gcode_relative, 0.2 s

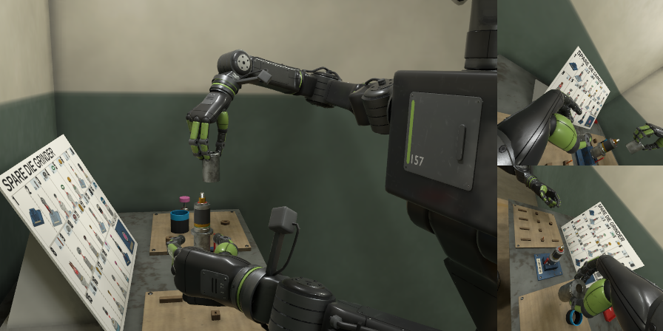R 382 -396 224, -1 0 -100, 82 57 -1, 32, tips 14 23 124, 24 69 125, 6 70 125, -10 43 56, -22 42 51. L 498 -26 163, -18 -98 0, -98 18 0, 25, tips 15 -19 124, 15 -74 125, 7 -43 74, -10 -40 66, -21 -39 59. Base. Camera 651 616 415, -33 -92 -20, -94 33 2

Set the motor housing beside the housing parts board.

T1 G91 G1 X-12.9 Y-31.8 Z-22.7 A0.0 B0.0 C0.0 S17.2
T2 G91 G1 X0.3 Y0.4 Z-0.1 A0.0 B0.0 C0.0 S24.4
